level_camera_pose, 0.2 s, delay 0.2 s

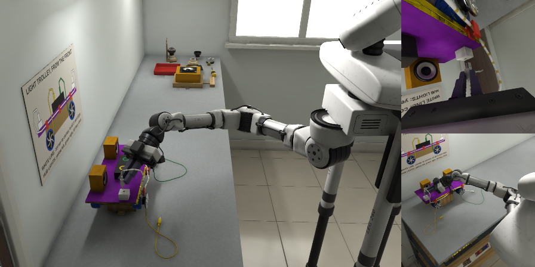R -214 674 963, -44 48 -76, 86 -1 -51, 10. Base. Camera 868, 1 47 88, 100 -2 0
R446668491456548424586499449010 B500500500

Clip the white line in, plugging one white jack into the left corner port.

R447671491456549425586499449000
